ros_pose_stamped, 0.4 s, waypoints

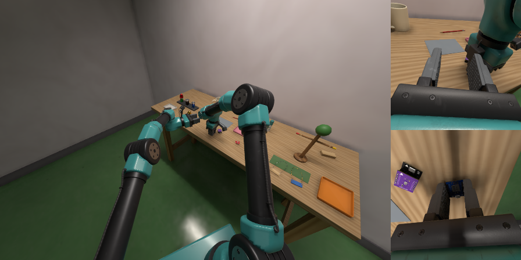R 673 -411 25, 0 0 -100, -51 86 0, 25. L 754 -322 122, 0 -100 1, -100 0 0, 44. Camera 49 -31 660, 71 -28 -65, -37 -93 0
right_pose: {position: {x: 0.6728, y: -0.4112, z: 0.0249}, orientation: {x: 0.266, y: -0.964, z: -0.001, w: 0.001}}
right_gripper: {position: 0.0252}
left_pose: {position: {x: 0.7540, y: -0.3223, z: 0.1222}, orientation: {x: 0.496, y: -0.497, z: 0.502, w: 0.506}}
left_gripper: {position: 0.0444}

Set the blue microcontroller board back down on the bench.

right_pose: {position: {x: 0.6733, y: -0.4109, z: 0.0209}, orientation: {x: 0.267, y: -0.964, z: -0.001, w: 0.000}}
right_gripper: {position: 0.0000}
left_pose: {position: {x: 0.7540, y: -0.3223, z: 0.1222}, orientation: {x: 0.497, y: -0.497, z: 0.501, w: 0.505}}
